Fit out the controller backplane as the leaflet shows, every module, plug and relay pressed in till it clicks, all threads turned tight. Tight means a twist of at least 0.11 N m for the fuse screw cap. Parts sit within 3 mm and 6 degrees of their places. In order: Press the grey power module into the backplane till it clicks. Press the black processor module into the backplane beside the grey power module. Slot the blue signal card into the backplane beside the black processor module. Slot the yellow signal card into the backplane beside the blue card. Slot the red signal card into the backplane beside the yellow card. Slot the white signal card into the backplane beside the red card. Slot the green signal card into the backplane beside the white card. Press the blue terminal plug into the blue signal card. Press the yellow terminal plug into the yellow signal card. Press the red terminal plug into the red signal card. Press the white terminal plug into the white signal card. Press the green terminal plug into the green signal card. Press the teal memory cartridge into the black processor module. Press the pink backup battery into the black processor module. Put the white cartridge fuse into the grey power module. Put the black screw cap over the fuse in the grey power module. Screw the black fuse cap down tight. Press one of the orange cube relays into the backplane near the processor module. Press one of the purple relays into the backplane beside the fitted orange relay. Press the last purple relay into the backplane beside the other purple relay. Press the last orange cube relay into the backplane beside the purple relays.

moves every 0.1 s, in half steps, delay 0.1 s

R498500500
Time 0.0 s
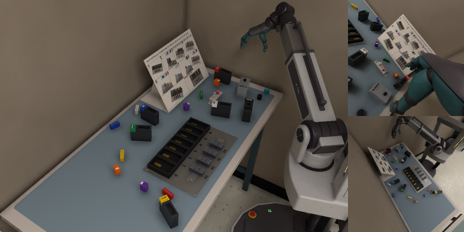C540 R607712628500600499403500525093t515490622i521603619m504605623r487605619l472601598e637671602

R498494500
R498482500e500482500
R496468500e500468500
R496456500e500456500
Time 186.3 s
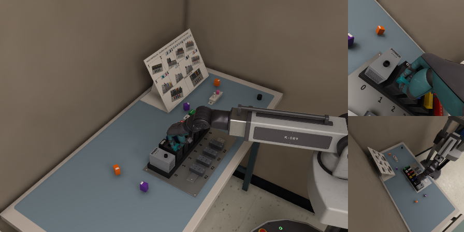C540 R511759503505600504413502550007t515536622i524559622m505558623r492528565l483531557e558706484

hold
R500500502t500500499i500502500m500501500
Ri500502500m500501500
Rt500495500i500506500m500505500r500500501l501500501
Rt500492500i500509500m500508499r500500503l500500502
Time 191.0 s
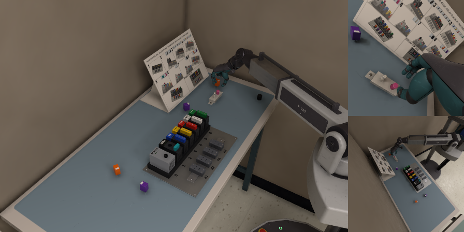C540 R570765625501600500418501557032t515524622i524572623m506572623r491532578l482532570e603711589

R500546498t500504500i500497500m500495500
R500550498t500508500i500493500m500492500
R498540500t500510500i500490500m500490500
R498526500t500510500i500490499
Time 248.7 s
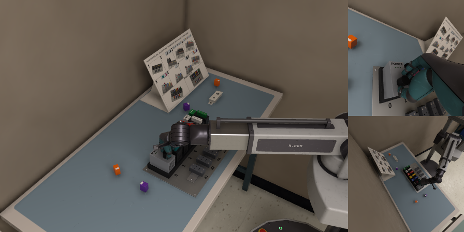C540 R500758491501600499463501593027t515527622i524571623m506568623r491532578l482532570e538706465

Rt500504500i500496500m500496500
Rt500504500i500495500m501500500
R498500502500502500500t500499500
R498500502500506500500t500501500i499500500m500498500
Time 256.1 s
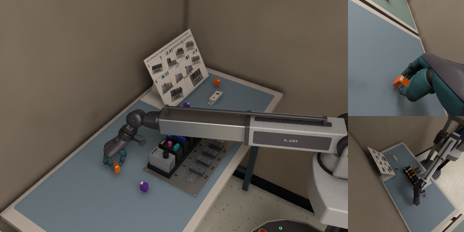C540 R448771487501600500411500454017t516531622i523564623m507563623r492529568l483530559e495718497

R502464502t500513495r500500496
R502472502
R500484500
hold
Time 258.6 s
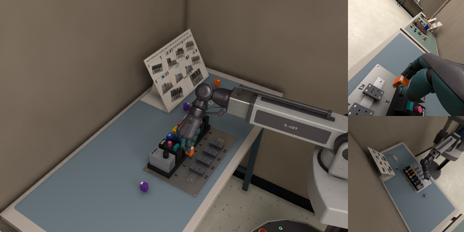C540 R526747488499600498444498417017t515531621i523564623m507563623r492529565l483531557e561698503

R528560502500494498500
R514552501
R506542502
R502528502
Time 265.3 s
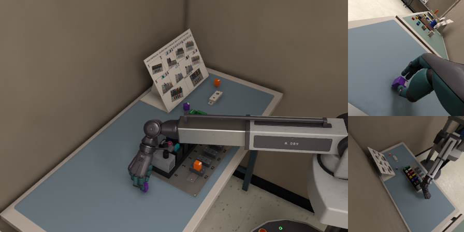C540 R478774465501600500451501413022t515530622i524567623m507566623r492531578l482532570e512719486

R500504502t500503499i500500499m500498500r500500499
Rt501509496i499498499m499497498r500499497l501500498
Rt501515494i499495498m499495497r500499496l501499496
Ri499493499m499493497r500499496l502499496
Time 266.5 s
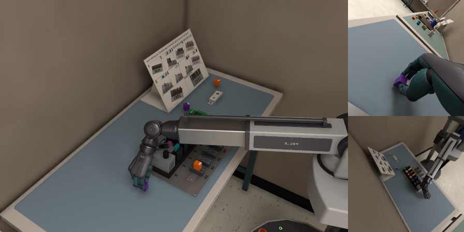C540 R478773465501600500451501413017t515532621i523565623m506565623r492529569l484530559e512719486

R500460500
R500466502
R500474502r500500497l500501499
R500484502
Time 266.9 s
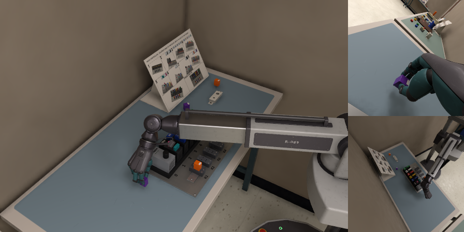C540 R478766465501600500451501413017t515532621i523565623m506565623r492528566l483530558e513713486

hold
hold
R510500505500508500500
R523498508500518500500
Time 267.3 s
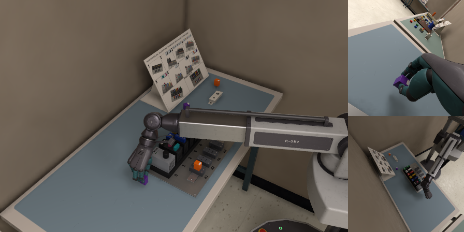C540 R478764465501600500451501413017t515532621i523565623m506565623r492528564l483531556e513711486

R545494512500532500500r499501498
R561492517500544500500
R577490520500554500500
R585490521500562500500
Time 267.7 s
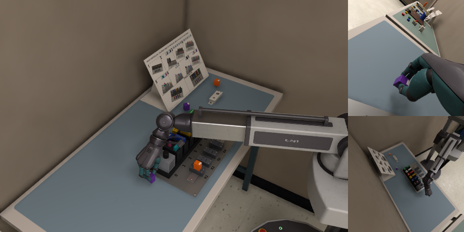C540 R487763467501600500432501427017t515532621i523565623m506565623r492528564l483531556e527710485

R585490521500566500500
R582490523500568500500
R566490525502566500500
R546490526502566500500
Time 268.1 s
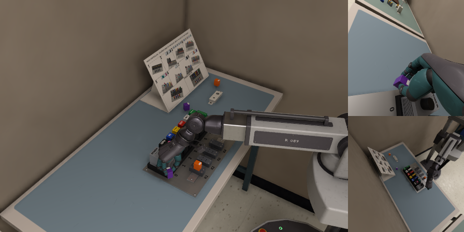C540 R506761472501600499405500468017t515532621i523565623m506565623r492529564l483531556e555708479

R520490528502566500500
R502490528502566500500
R500490526502568500500t500512496
R504490522502568500500
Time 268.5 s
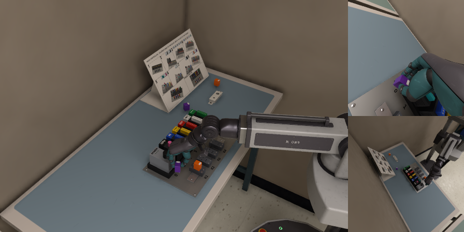C540 R512758477500600500402500518017t515532621i523565623m506565623r492529564l483531556e565706472

R512490521502566500500
R520490522502566500500
R530490520502568500500
R536490523502568500500
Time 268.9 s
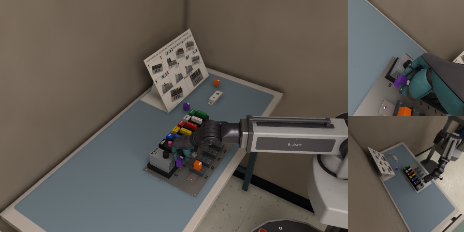C540 R515756482499600500423499564017t515532621i523564623m506565623r492529564l483531556e564704465

R542490525500568500500
R548492526500566500500
R556492529502568500500
R560490533502568498500
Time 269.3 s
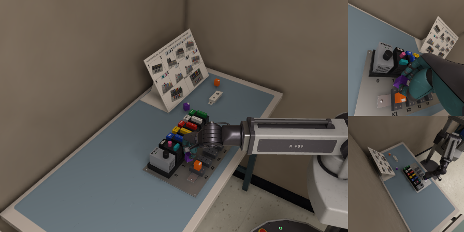C540 R525754487497600501465498593017t515532621i523564623m506565623r492529564l483531556e565703461

R562490533500566498500
R558494533500566498500
R541500533500562498500
R521510534500556498500
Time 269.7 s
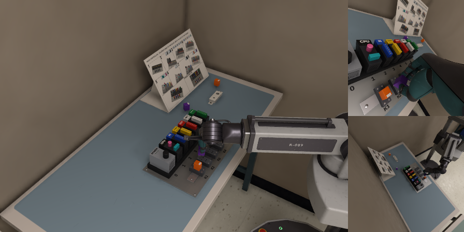C540 R538752494497600503514498599017t515532621i523564623m506565623r492529564l483531556e565701463

R508526529498546498500
R500540524498538498500
R499546516500524498500
R498544506500510500500
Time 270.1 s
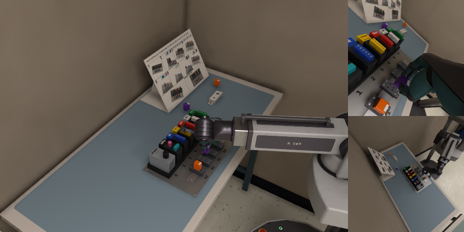C540 R542757500498600503549498587017t515532621i523564623m506565623r492529564l483531556e557705469

R500532502
R500520502
R498510502
R498502502
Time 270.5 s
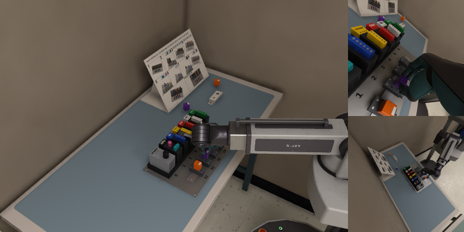C540 R542764500498600504552498585017t515532621i523564623m506565623r492529564l483531556e556712470

hold
hold
R498498502498504496500
R496498502499506492500
R496504504498504494500
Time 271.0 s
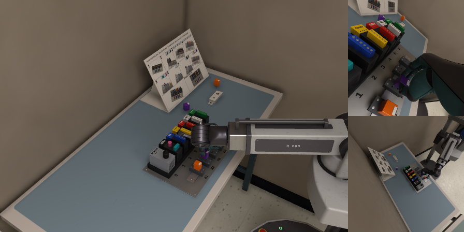C540 R542764500499600503553498585017t515532621i523564623m506565623r492529564l483531556e555712470

R498510502
R500512502t501511497i499493498m500493497
R500510502
R500508502
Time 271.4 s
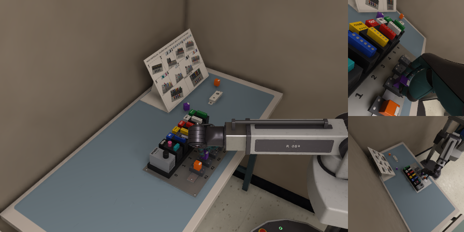C540 R541766501502600503555497584017t515532621i523564622m506565623r492529564l483531556e553713471

R500510502
R500510502
R500510502
R498510502
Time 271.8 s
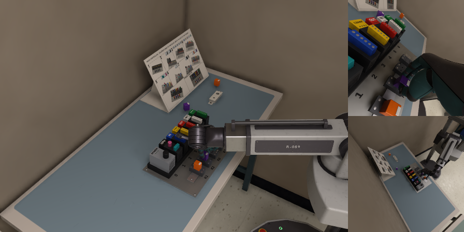C540 R542767500502600503555497584017t515531622i523564622m506564622r492529564l483531556e553714471

hold
hold
R500508504498502502500t502516495i499492499m500493498l501500501
R500508504496502502500t503525490i499487497m500488496r500501499
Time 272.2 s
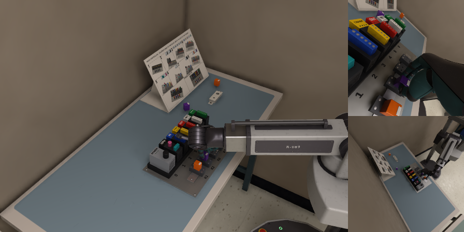C540 R541768500502600503555497584017t515531622i523563622m506564622r492529564l483531556e553715471

R500512504496502502500t504527489m499487495
R498516502t504527488i498485495m499486494r500500499
R498518502
R498520502
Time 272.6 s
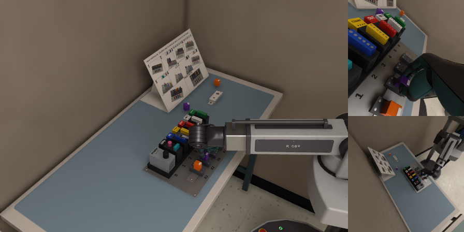C540 R542768501500600501556499583016t515532621i523563623m506564622r492529564l483531556e553714472

hold
R498514502t504528487i499487496
R498510502
R498504502t503522491i499490497m499490496
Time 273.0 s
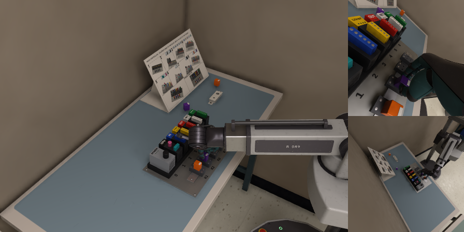C540 R542769501500600501556499583016t514532621i523563622m506563622r492529564l483531556e553715472

R498500502t501508498i499496499m500496499r500500499
R498498502t500499500i499500500m500500499r500501500l500500499
R500498502m500501500r499500500l500500499
Rt500499500i500501500r499500500l500500501
Rm500501500r500499500l500500501
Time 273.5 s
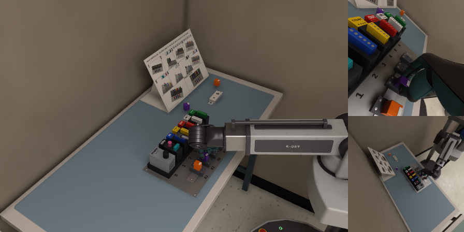C540 R542769501501600500556499583020t514529622i522564623m506565622r492529564l483531556e553715472

Rt500498500i500503500m500503500
Rt500493499i500507500m500507500r500500503l500500502
Rt501492500i501508501r500501507l501499506
Rt501494500i501506500m500505500r500501506l500500510
Rl500500506
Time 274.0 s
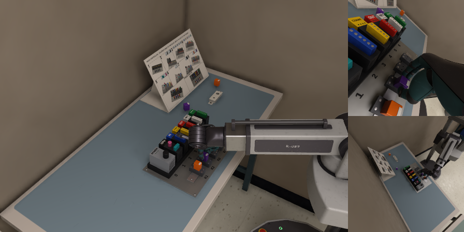C540 R542769501501600500556499583032t514524621i523571623m506571622r492529567l482531558e553715472

R498496502r500501503l500502508
R498486504r499501503
R497472510500498500500r499501503l500501506
R496456522500492500500r499501503l500501502
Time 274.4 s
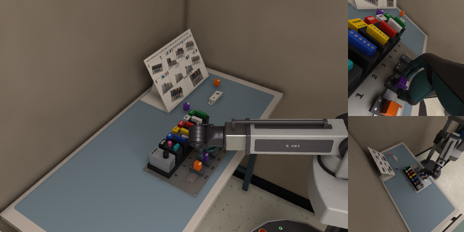C540 R541767501501600500556499583037t515521622i523573623m506573622r492530574l482532567e553713472

R493446540500488500500r500501502l500501502
R489446565500480500500
R485454585500474498500r500500501
R484466599502470498500
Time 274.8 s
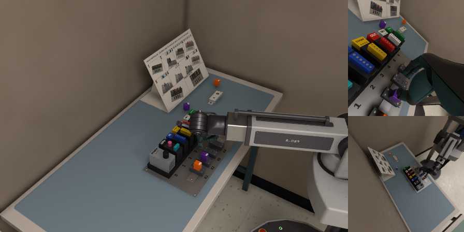C540 R540756509501600500548500588037t515521622i523573623m506573622r491531577l481532570e554705478

R482478603502468500500
R482486603502468502500
R482490603502470502500
R482492605502468500500
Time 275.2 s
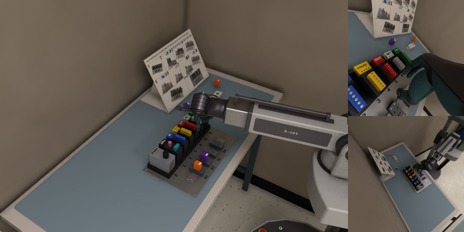C540 R536750531501600500526500597037t515521622i523573623m506573622r491531578l481533570e555700495

R480494605502468500500
R480494605502468502500
R482494605502468502500
R482496605502468502500
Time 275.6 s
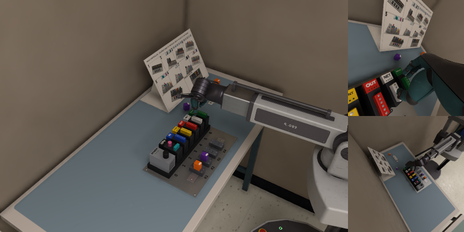C540 R532749554501600499502500600037t515521622i523573623m506573622r491531578l481533570e556698514

R482500605502468502500
R482506605502468500500
R482518601502468500500
R483532589502472502500
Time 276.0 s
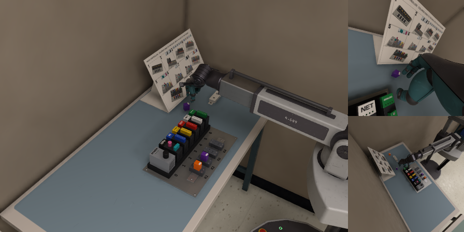C540 R528749577502600500478501598037t515521622i523573623m506573622r491531578l481533570e557698535

R486542571502478502500
R490548547502486502500
R494546526502492502500
R497538510
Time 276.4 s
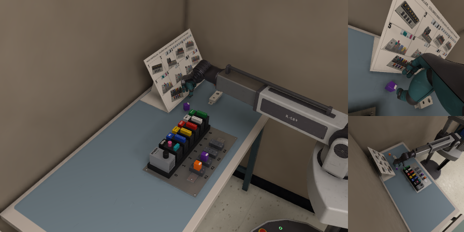C540 R525757592501600500462500592037t515521622i523573623m506573622r491531578l481533570e557705551

R498522502
R498510500
hold
hold
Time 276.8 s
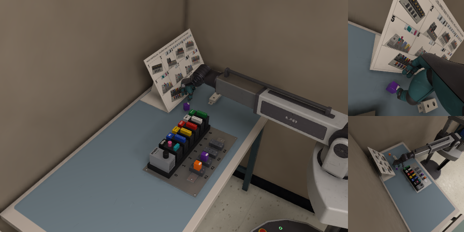C540 R525762594500600501460499592037t515521622i523573623m506573622r491531578l481533570e557710552

hold
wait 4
R500518498498500500500
R502536498t500501500
R502546498498500500500t500505500i500497500m500496500
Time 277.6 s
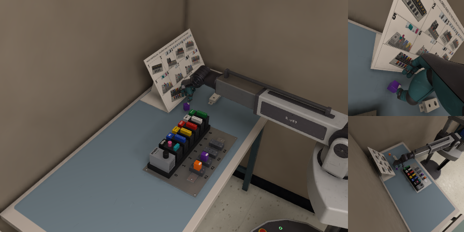C540 R525765593500600500460500592037t515521622i523573623m506573622r491531578l481533570e557711552

R500550500t500508500i500493500m500493500
R500542500t500510500i500490500m500490500
R500526500t500506500m500497500
R500512500t500504499i500501500m500499500r500500499l501500500
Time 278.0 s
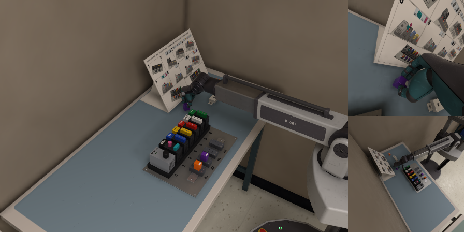C540 R526774593501600499460501592021t515529622i523566623m506565622r491531578l481533570e558719552

Rt501508497i500499499m500497498r500499496l501499497
Rt501513496i499495499m500493498l502499496
Ri499494499r500499496
R498500500i499494499m500493498r500499496l502500496
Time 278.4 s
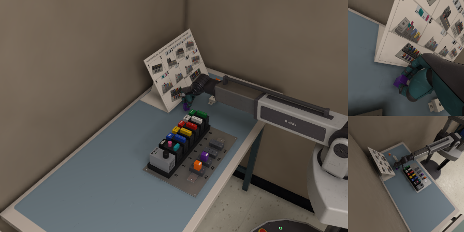C540 R526775593500600499460501592018t515533621i523566623m506565622r491531575l482532567e558720552

Rt501511496i499493498m500492497r500499496l501499496
Rt501512496r500499496
Rr500499496l501499496
R498496500i500494499r500499496l501500496
R498492500
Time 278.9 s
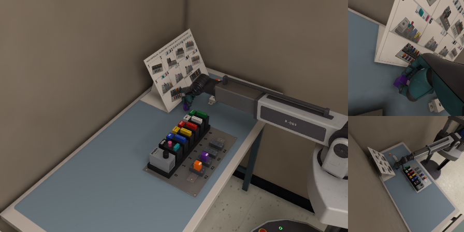C540 R526775593500600499460501592017t515532621i523565622m507564622r492529571l483530562e558720552

R500484500r500499496l500500498
R500476500
R500466500r500500496l500500498
R500462500
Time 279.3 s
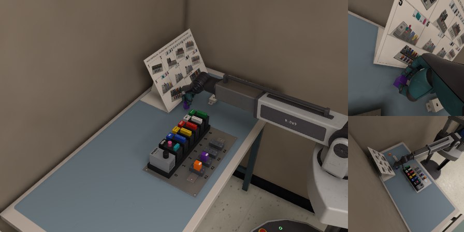C540 R526772593500600500460501592017t515532621i524565623m507564622r492528567l483530558e558717552

R498466500
R498474500
Rr500501497
R500496502
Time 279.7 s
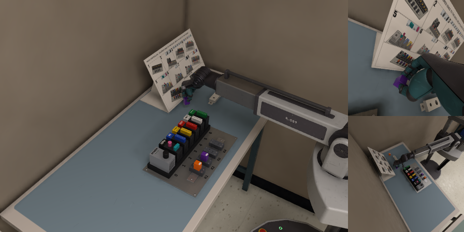C540 R526765593500600499460501592017t515532621i524565623m507564622r492528565l483531556e558711552

hold
hold
R498488498
R498472496
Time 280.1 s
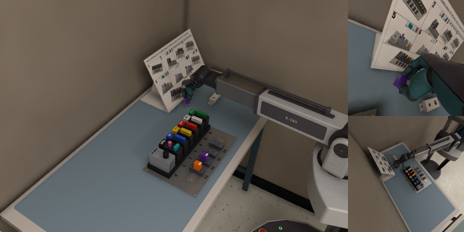C540 R526764593500600499460501592017t515532621i524565623m507564622r492529564l483531556e558711552

R503452488500504500500
R508436475500510500500
R514432449500518500500
R520438427500524500500
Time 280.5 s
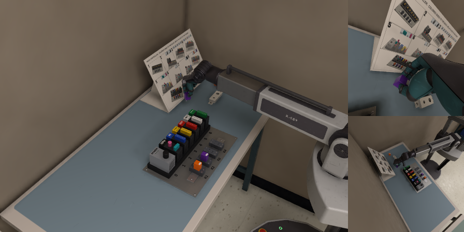C540 R527754590500600500464501593017t515532621i524565623m507564622r492529564l483531556e558703549

R525452412498530500500
R528468400498534498500
R528482398500536498500
R529492394498538500500
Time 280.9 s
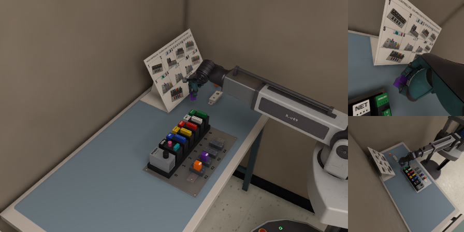C540 R532743572500600500485500599017t515532621i524565623m507564622r492529564l483531556e560693530

R529500394498536500500
R528504396498536498500
R528510396498536498500
R528518396498536500500
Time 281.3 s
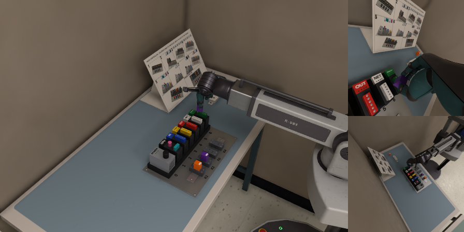C540 R539742549499600500513500599017t515532621i524565623m507564622r492529564l483531556e562693509

R528526398496536500500
R528532404496534498500
R525540416498530498500
R520548429498526500500
